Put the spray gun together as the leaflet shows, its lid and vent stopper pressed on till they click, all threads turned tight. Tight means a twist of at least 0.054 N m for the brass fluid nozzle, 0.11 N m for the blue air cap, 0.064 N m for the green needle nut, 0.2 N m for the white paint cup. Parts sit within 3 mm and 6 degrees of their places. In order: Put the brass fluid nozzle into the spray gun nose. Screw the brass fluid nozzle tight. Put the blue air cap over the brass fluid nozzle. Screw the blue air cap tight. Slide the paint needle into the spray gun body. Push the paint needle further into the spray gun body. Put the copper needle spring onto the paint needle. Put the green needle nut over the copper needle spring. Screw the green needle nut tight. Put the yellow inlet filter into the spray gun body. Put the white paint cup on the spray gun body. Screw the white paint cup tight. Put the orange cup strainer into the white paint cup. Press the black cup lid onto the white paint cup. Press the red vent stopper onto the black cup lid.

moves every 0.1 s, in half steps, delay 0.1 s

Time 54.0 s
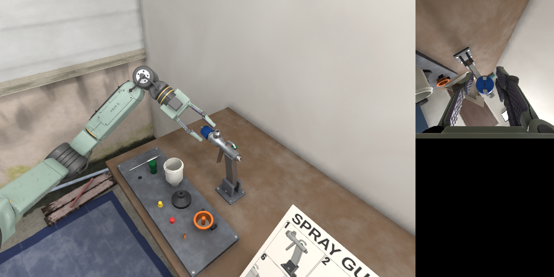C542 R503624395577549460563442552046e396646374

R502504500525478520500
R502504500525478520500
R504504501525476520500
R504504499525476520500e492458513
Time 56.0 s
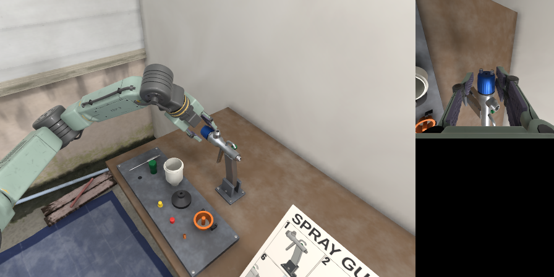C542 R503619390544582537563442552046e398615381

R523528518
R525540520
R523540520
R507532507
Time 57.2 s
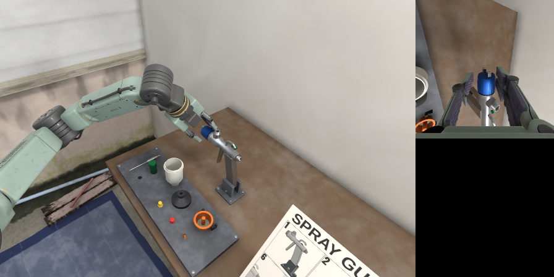C542 R503619390544582537563442552046e398615381

R523528518
R525538520
R521538518
R507532505
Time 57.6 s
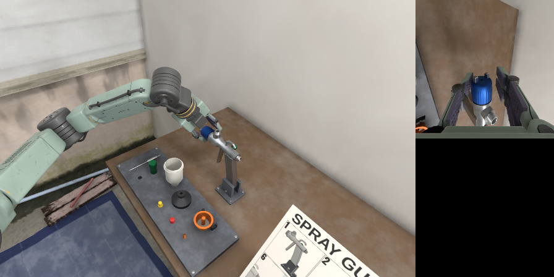C542 R507625393544582536564443552047e401617381

R489522492
R479498482
R477474482
R475462480e489476502
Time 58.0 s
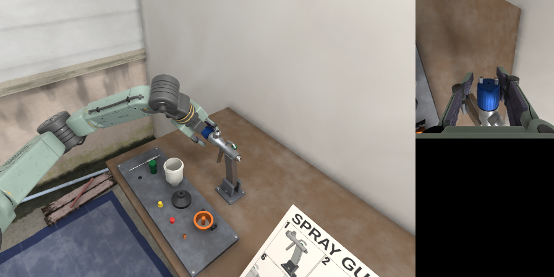C542 R505627392545581537563442552047e399620381

R475460482e489474502
R489466492e498476502
R509480508
R521502518
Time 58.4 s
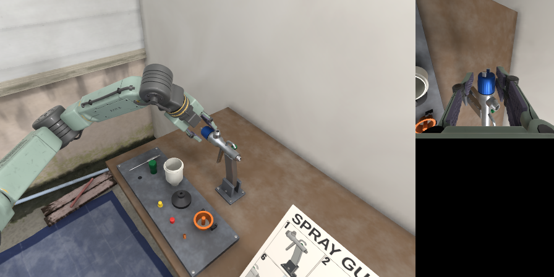C542 R503619390544582537563442552046e398615381

R523528518
R525538520
R521538520
R507534507
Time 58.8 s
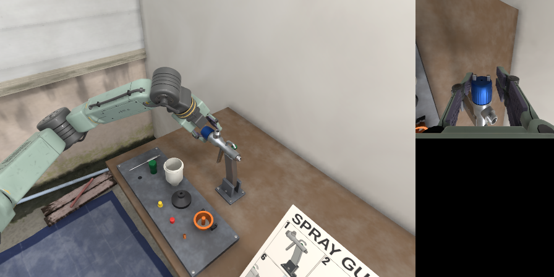C542 R507625393544582536564443552047e401617381

R489522492
R479496482
R475472482
R475462480
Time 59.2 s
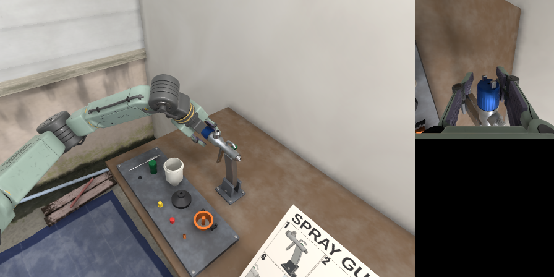C542 R505626392545582537563442552047e399620381

R477462482e491478503
R491470494e500476502
R509480508e508480501
R520502515
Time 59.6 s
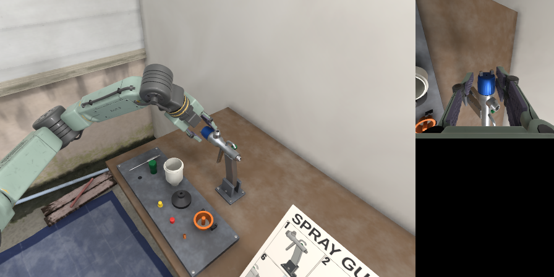C542 R502620390544582537563442552046e398616381

R523526518
R525538520
R525538520
R516526515
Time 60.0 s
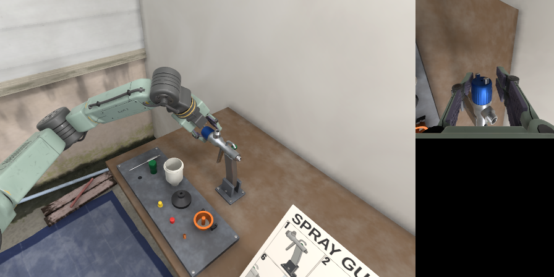C542 R507625393544582536564443552047e401616381

hold
hold
hold
R493506495
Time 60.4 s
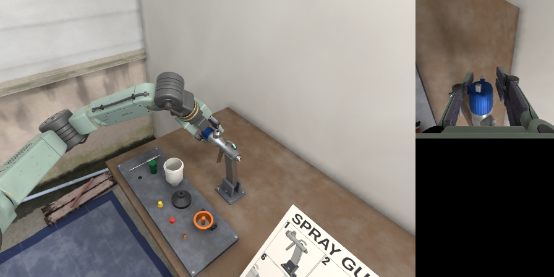C542 R508627394544582537563443552046e401618381

R482512487
R477498482
R477474482
R475460480
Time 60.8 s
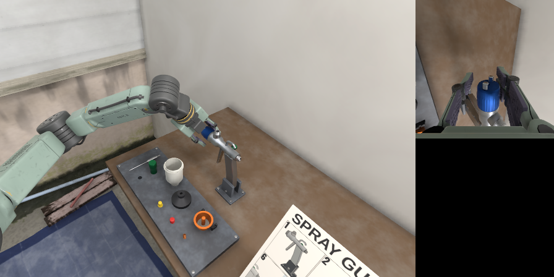C542 R505627392545582537563442552047e399620381

R475460480
R491468492
R509480508
R519502517e510492500
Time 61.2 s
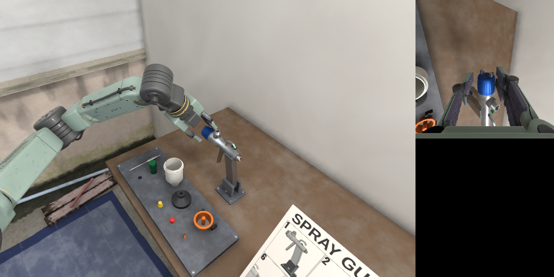C542 R503619390544582537563442552046e399616381

R523526520e506508499
R525540520e504518499
R523542520
R509536508
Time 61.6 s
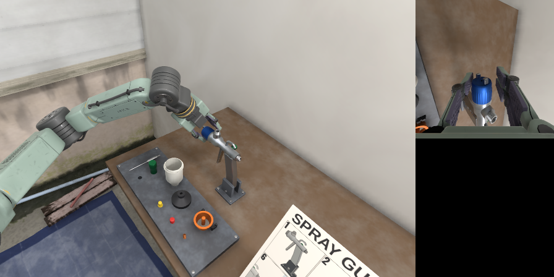C542 R507624393544582536563443552047e401616381

R491524492
R479496482
R477472482
R473458477
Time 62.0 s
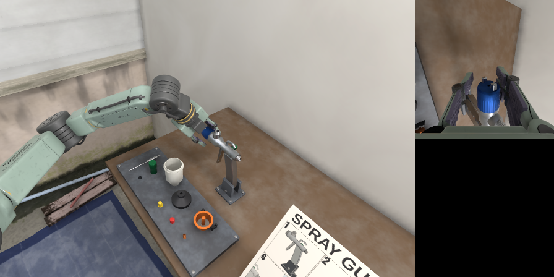C542 R505627392544582537563442552047e399620381

R473458477
R487474490
R506494503
R509504508
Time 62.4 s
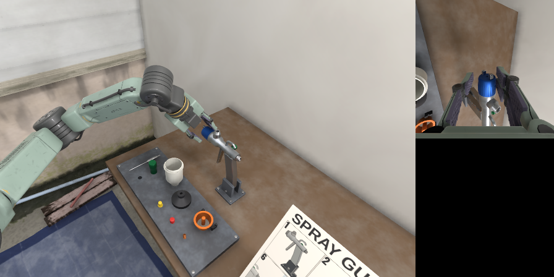C542 R502621390544582537563442552046e398616381

R505502505
hold
hold
hold
hold
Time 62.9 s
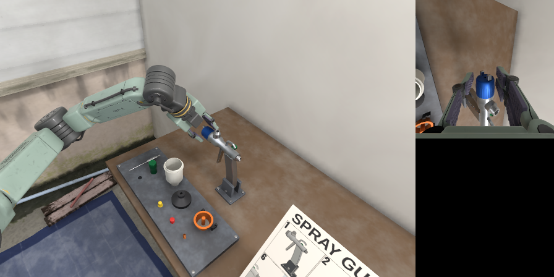C542 R504621391544582537563442552046e399616381

R502500498
R505500497500500498483
R504500499
hold
hold
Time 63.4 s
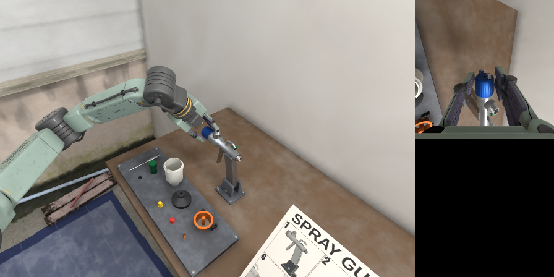C542 R504621390545581537563442552038e399617381

hold
hold
hold
R500500500500500500490
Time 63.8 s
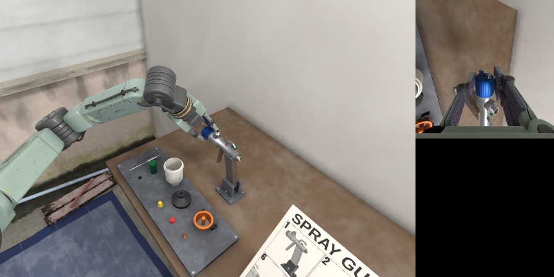C542 R504621390545581537563442552036e399617381

R500500500502500498500
R500500500508500491500
R500500500515500480500e468526499
R500500500523500473500
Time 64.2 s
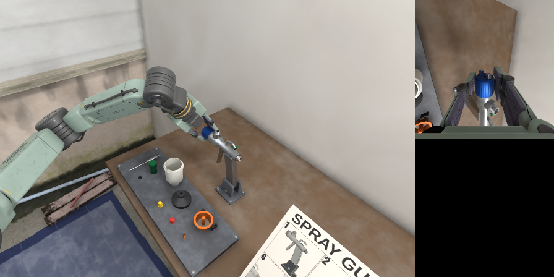C542 R504621390546580538562440551036e399617381

R498500500525502472500
R498498500523502471500
R498498500523502471500
R498498500523502473500
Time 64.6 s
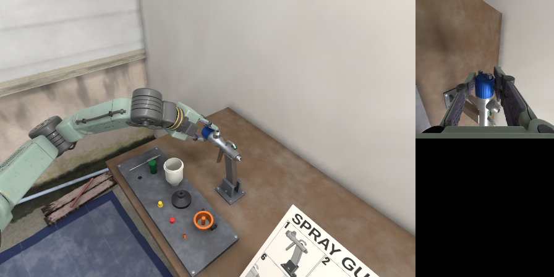C542 R504622390559564549549423542036e391625380

R496498497522502475500e461544488
R494496497515502482500
hold
hold
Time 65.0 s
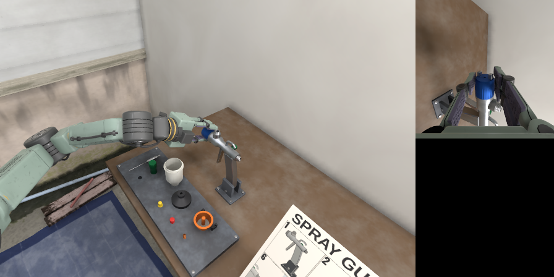C542 R505622391567548556537413532036e385633378

R495496495505502497510
hold
hold
R500500500
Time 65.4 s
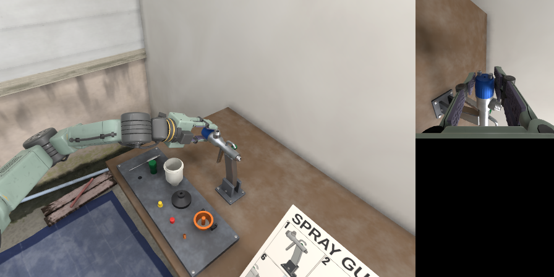C542 R504622390568547556536412530040e385634378

hold
hold
hold
R482488485
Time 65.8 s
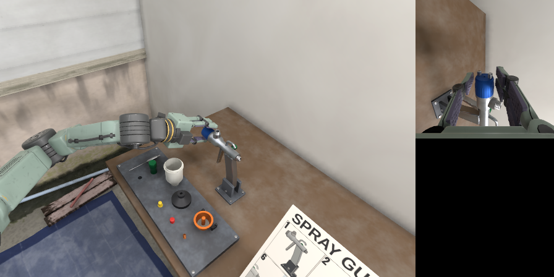C542 R504622390569546556536411529046e384634378

R460476473501502506500
R428472482507514530500
R407478501513530559476
R402496516514546577500
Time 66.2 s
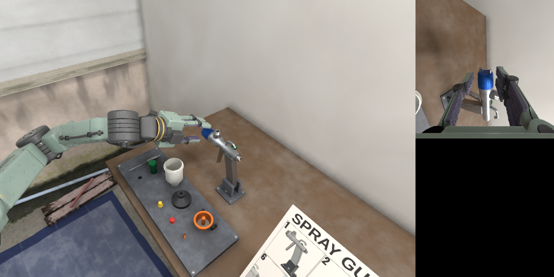C542 R496618387567550555544414526046e379630378

R409516522510558585500
R423538522506566584500
R432552519501572581500
R441564517494576574500
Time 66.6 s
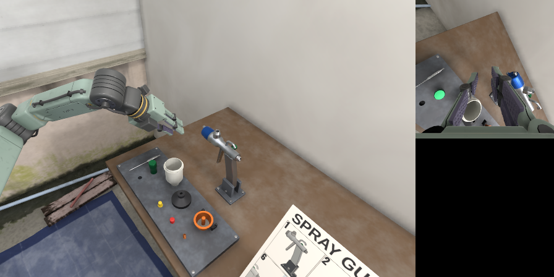C542 R478621390547580538587452493023e368611378

R445570513489580567500e517472505
R447578514484580560500e516464503
R451576512482574550500e512456500
R464568510482556536500e514468500
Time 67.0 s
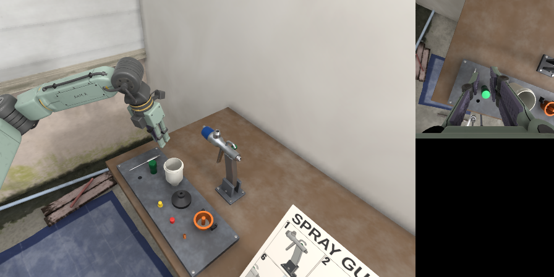C542 R466635393517598513583493445022e370605378

R479550507488536522500e514488502
R489530502494518511500e506498501
Re500500500
hold
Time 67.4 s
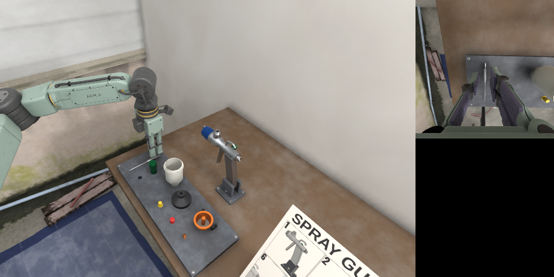C542 R460647394500600500564500423022e373601378

R500498500500500500500
hold
R500502500
R502514500
R504528499
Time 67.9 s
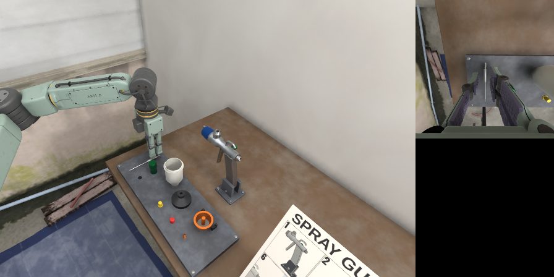C542 R460647394500600500564500423022e373601378

R504534499
R502532498
R500522500
R500516500
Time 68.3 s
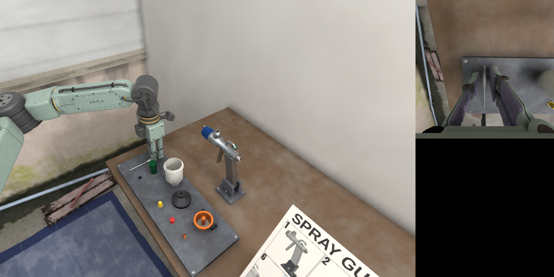C542 R461653394500600500564500423022e373604379

hold
hold
R500500500500500500490
R500500500500500500478
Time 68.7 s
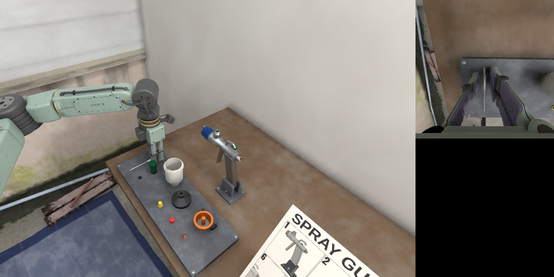C542 R461655394500600500564500423022e373606379

hold
hold
hold
hold
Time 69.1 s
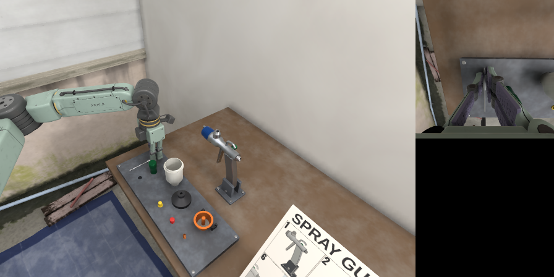C542 R461655394500600500564500423007e373606379

hold
hold
hold
R500494500
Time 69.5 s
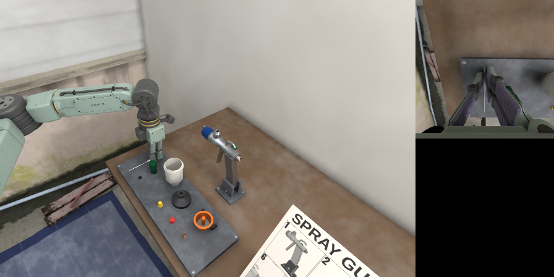C542 R461655394500600500564500423007e373606379

R500488500
R500476500
R500472500
R500480500
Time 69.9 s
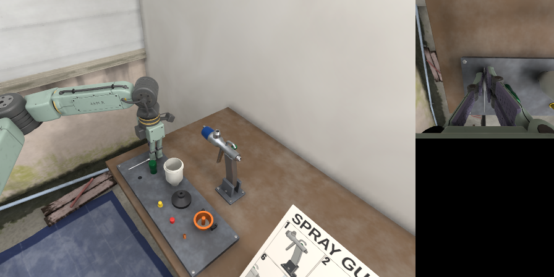C542 R461652394500600500564500423007e373605379

hold
hold
hold
R504474499500484500500e502476498
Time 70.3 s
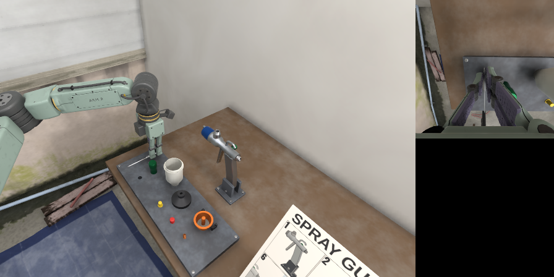C542 R461650394500600500564500423007e373603379

R509446493500466500500
R523416485500442500500e521422493
R534400477500420500500e533400487
R541396472500404500500e541400482
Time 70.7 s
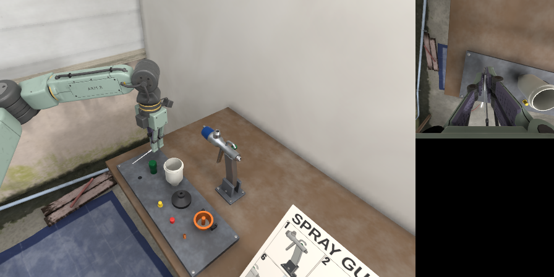C542 R464637392500600500584500446007e375595378

R544398469500394500500
R543408471500392500500
R546414469500390500500
R552426466500390500500
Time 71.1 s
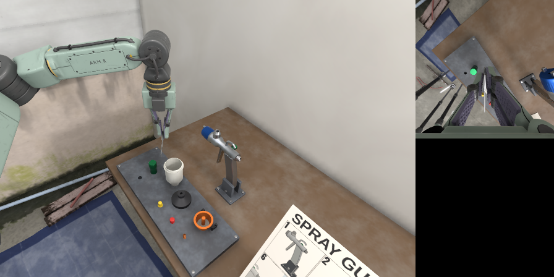C542 R473617386500600500598500518007e384577375

R559440461500390500500e560458481
R564458456500390500500e567478489
R568470454500388500500e570494493
R570484455500392500500e568496491
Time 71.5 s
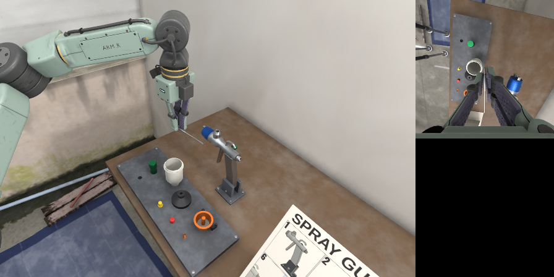C542 R485605378499600500558500582007e397568371

R573492453500390500500e571498489
R571500453500392500500e567498487
R571502453500390498500e567504485
R573502449500388498500e568504481
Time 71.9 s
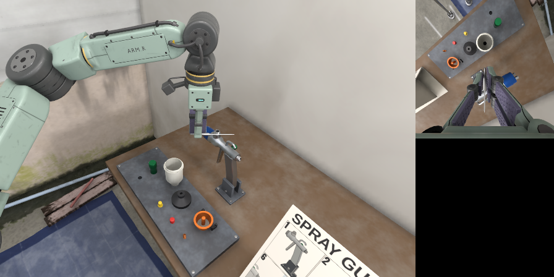C542 R500604369499600499483500599007e412568369

R573500449500390500500e570494471
R575500449500392500500e576500470
R578500446502390500500e579504464
R580506446502390498500e576500458
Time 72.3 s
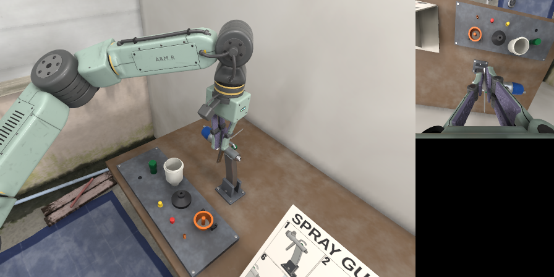C542 R516604358499600499419500558007e428568364

R584512443502388498500e575494448
R589526442500390498500e576502446
R589538442500394498500e578510444
R582552447500408498500e571522449
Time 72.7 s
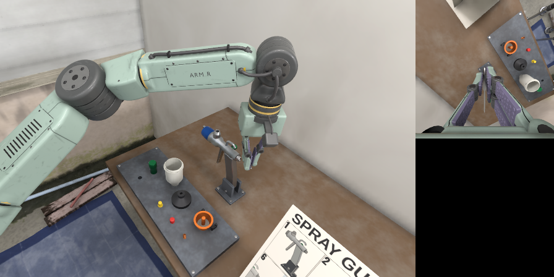C542 R534608347499600499401499484007e444568354

R570556455502424498500e560526457
R542546480500446498500e534520479
R516532503500466498500
R500516512
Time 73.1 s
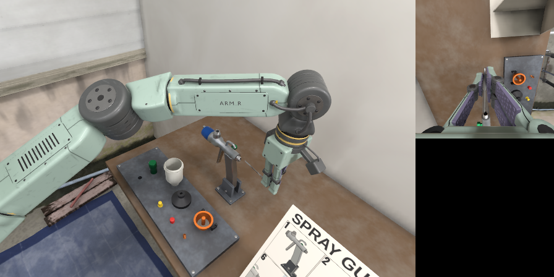C542 R546617339500600500420500440007e457572345

R499506508500496500500
hold
hold
R497500504
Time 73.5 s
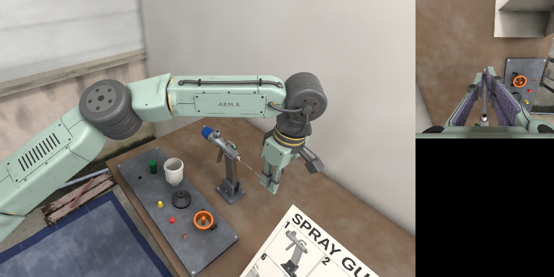C542 R546619341500600500423500437007e457573346

R497500506
R495500507
R495500507
R492500509
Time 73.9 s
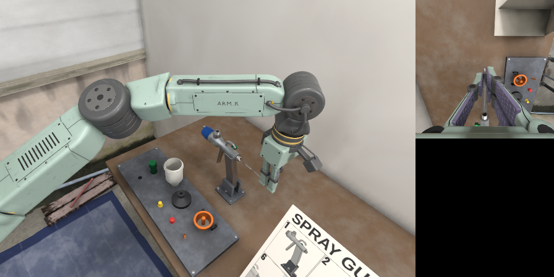C542 R545619342500600500423500437007e456573346

R490500513
R487500516
R484500522
R477500527
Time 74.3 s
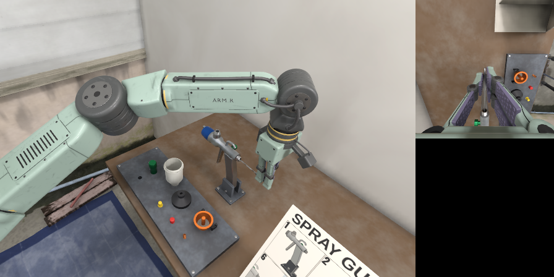C542 R543619345500600500423500437007e454573348

R472500534
R470500538
R469500540e469510531
R472500536
